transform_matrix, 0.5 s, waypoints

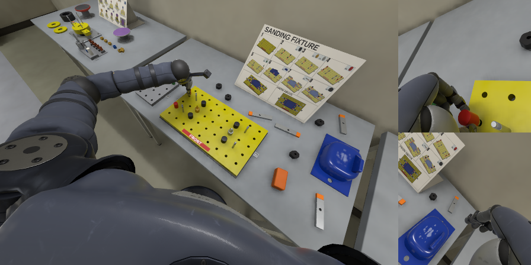R 361 -469 318, 0 0 -100, 100 -8 0, 96, tips 15 -12 123, 21 106 124, 4 106 125, -13 107 122, -28 104 102. L 590 262 64, 0 0 -100, -94 -34 0, 7, tips 15 -31 124, 15 -63 125, 6 -45 63, -10 -42 56, -22 -42 51. Base. Head 21 61. Camera 111 23 580, 45 17 -88, 36 -93 0
right matrix: 0.081 0.997 0.002 0.361 0.997 -0.081 0.001 -0.469 0.001 0.002 -1.000 0.318; gripper: 0.096; thumb: 0.015 -0.012 0.123; index: 0.021 0.106 0.124; middle: 0.004 0.106 0.125; ring: -0.013 0.107 0.122; little: -0.028 0.104 0.102
left matrix: 0.338 -0.941 -0.002 0.590 -0.941 -0.338 -0.003 0.262 0.002 0.002 -1.000 0.064; gripper: 0.007; thumb: 0.015 -0.031 0.124; index: 0.015 -0.063 0.125; middle: 0.006 -0.045 0.063; ring: -0.010 -0.042 0.056; little: -0.022 -0.042 0.051
base: 0.000 0.000 0.000
head: 0.364 1.068

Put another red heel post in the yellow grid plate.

left matrix: 0.338 -0.941 -0.002 0.590 -0.941 -0.338 -0.003 0.263 0.002 0.003 -1.000 0.054; gripper: 0.000; thumb: 0.017 -0.045 0.120; index: 0.017 -0.049 0.121; middle: 0.006 -0.044 0.064; ring: -0.011 -0.042 0.057; little: -0.021 -0.042 0.050
